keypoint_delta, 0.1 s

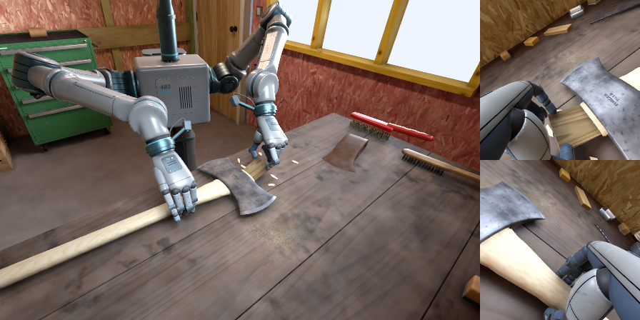R -115 452 461, 0 100 0, 62 0 -79, 35, tips 11 18 122, 21 70 123, 4 67 123, -12 67 119, -28 100 99. L 75 430 604, -20 98 -10, -52 -2 85, 24, tips 16 -18 108, 16 -80 106, 7 -33 70, -8 -29 64, -17 -31 56. Camera 1437, 2 57 82, 100 -4 0

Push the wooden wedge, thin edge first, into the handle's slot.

R499499499508500488491500512t499541483i499474492m500490497r500494499l500500500 L499501499506499488491499513t500482493i503520492m500500500r500500498l501500501
